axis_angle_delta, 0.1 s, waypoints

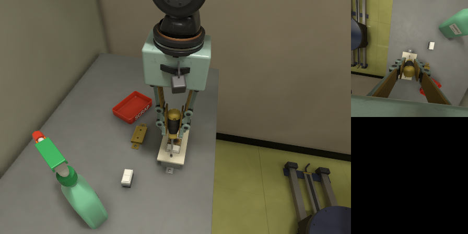R 946 -35 211, 0 -1 -100, 100 5 0, 31. Base. Camera 903 312 631, 8 -67 -74, -98 -17 5

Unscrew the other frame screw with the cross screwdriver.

position: 0.0 -0.1 -0.2; rotation: -0.02 -0.01 1.00 20.0; gripper: 0.0
